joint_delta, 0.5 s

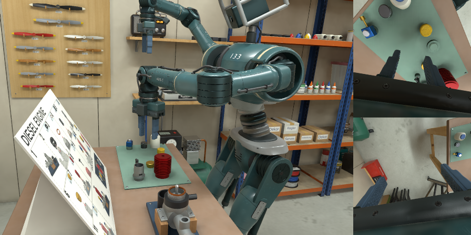R joints -18 135 41 99 135 -95 35, 387 -277 368, 0 0 -100, 0 100 0, 110. L joints 86 27 -89 99 87 -90 111, 443 76 89, -1 1 -100, -63 78 1, 48. Torso joints 430. Base. Camera 630 991 403, -29 -92 -26, -96 29 5

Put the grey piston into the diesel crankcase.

R500500500499501499500500 L477344467394472539432500 B500500500
